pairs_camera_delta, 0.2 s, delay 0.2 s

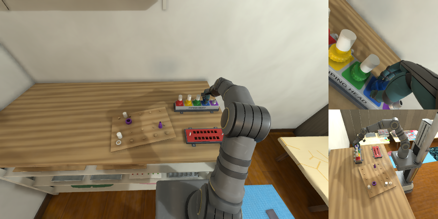R 263 -57 778, 0 70 72, 3 -72 70, 25, tips 17 19 105, 20 55 105, 5 58 105. Base. Camera 583, 0 -70 -72

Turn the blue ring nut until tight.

position x=+2 y=+0 z=+0 rotation rx=+0.0 ry=-2.3 rz=-2.4 grip=-16 thumb thumb_x=+3 thumb_y=+19 thumb_z=-6 index index_x=-2 index_y=-11 index_z=-4 middle middle_x=+0 middle_y=-12 middle_z=-4 | base forward=+0 left=+0 turn_left=+0.0
